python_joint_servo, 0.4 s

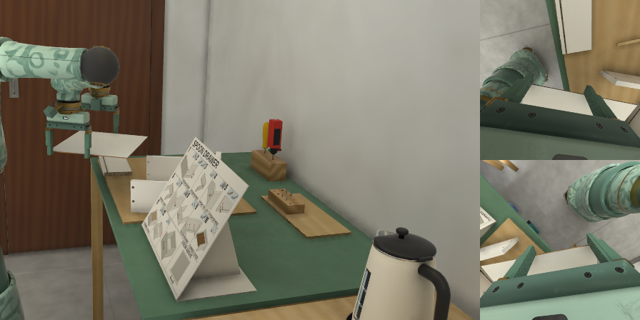R joints 99 49 -113 140 105 -91 69, 286 -184 187, -2 -2 -100, -77 64 0, 100. L joints 82 14 -86 88 113 -112 -20, 466 31 191, 2 3 -100, 77 -64 -1, 100. Torso joints 387. Base. Camera -212 -1696 644, 57 77 -28, 81 -58 7
right.servo_j([1.733, 0.850, -1.970, 2.448, 1.830, -1.589, 1.203])
right.gripper.move(0.100)
left.servo_j([1.432, 0.252, -1.496, 1.534, 1.973, -1.962, -0.346])
left.gripper.move(0.100)
torso.move(0.387)
base.move(0.000, 0.000, 0.000)

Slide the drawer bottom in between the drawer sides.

right.servo_j([1.730, 0.849, -1.955, 2.439, 1.817, -1.572, 1.197])
left.servo_j([1.423, 0.251, -1.483, 1.544, 1.978, -1.941, -0.352])
base.move(-0.025, 0.007, -0.031)
